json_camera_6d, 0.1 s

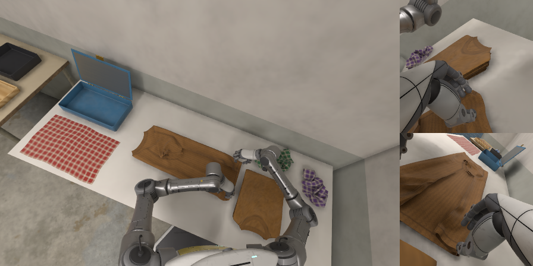R 259 184 1224, -16 47 87, -93 -36 3, 34, tips 14 26 134, 25 76 136, 7 76 135, -11 76 131. L 133 354 1110, -15 54 83, -93 -35 6, 34, tips 15 -26 134, 25 -76 135, 7 -76 135, -11 -76 132. Base. Camera 1982, 14 -47 -87
{"right": {"position": [0.259, 0.184, 1.224], "rotation": [-0.330, 0.801, -0.499, -0.931, -0.365, 0.031], "gripper": 0.034, "thumb": [0.014, 0.026, 0.134], "index": [0.025, 0.076, 0.136], "middle": [0.007, 0.076, 0.135], "ring": [-0.011, 0.076, 0.131]}, "left": {"position": [0.133, 0.354, 1.110], "rotation": [-0.320, 0.764, -0.560, -0.935, -0.351, 0.056], "gripper": 0.034, "thumb": [0.015, -0.026, 0.134], "index": [0.025, -0.076, 0.135], "middle": [0.007, -0.076, 0.135], "ring": [-0.011, -0.076, 0.132]}, "base": [0.000, 0.000, 0.000]}

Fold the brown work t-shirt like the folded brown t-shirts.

{"right": {"position": [0.260, 0.181, 1.235], "rotation": [-0.352, 0.784, -0.512, -0.918, -0.395, 0.026], "gripper": 0.034, "thumb": [0.014, 0.026, 0.134], "index": [0.025, 0.075, 0.136], "middle": [0.007, 0.076, 0.135], "ring": [-0.011, 0.076, 0.131]}, "left": {"position": [0.155, 0.372, 1.116], "rotation": [-0.339, 0.760, -0.555, -0.931, -0.357, 0.080], "gripper": 0.034, "thumb": [0.015, -0.026, 0.134], "index": [0.025, -0.076, 0.135], "middle": [0.007, -0.076, 0.135], "ring": [-0.011, -0.077, 0.131]}, "base": [0.000, 0.000, 0.000]}
